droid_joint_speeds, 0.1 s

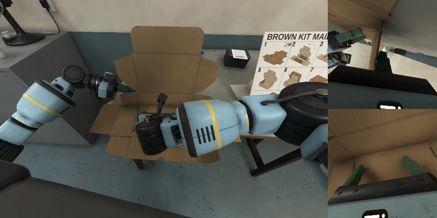R joints 121 0 -106 105 32 -87 107, 518 96 818, 79 12 -60, 15 -99 0, 109. L joints 71 49 -31 91 116 -64 121, 581 221 868, 24 -90 -36, 96 27 -4, 0. Torso joints 314. Base. Head 11 49. Camera 219 15 1211, 64 13 -76, 20 -98 0

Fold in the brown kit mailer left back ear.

[0.00, 0.00, 0.00, -0.01, 0.00, 0.01, 0.00, 0.01, 0.19, 0.18, -0.35, -0.23, -0.49, -0.07, 0.85, 1.00, 0.000, 0.000, 0.000, 0.00, 0.00, 0.00]
